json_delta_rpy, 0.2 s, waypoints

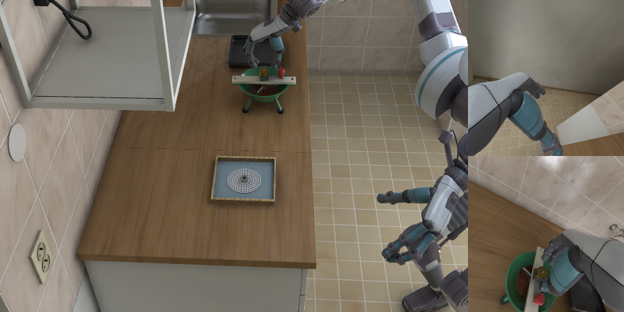R 540 -577 154, 0 2 -100, 76 -65 -1, 42, tips 20 27 153, 34 89 154, 9 89 155. L 621 198 219, 67 -45 -59, -45 -88 16, 119, tips 21 14 152, 30 -130 154, 6 -130 154. Base. Camera 1248 832 1216, -28 -67 -68, -91 41 -3

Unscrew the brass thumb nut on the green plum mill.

{"right": {"position": {"x": 1.3, "y": 0.2, "z": -0.3}, "rotation": {"roll": -0.5, "pitch": 0.2, "yaw": -42.7}, "grip": 0.36, "thumb": {"thumb_x": 0.4, "thumb_y": 0.3, "thumb_z": 0.1}, "index": {"index_x": 0.1, "index_y": 0.1, "index_z": 0.0}, "middle": {"middle_x": 0.0, "middle_y": -0.2, "middle_z": 0.1}}, "left": {"position": {"x": 0.6, "y": 0.4, "z": -0.5}, "rotation": {"roll": -0.1, "pitch": 0.0, "yaw": -0.1}, "index": {"index_x": 0.0, "index_y": 0.1, "index_z": 0.0}, "middle": {"middle_x": 0.0, "middle_y": 0.1, "middle_z": 0.0}}, "base": {"forward": 0.1, "left": -0.2, "turn_left": 0.0}}
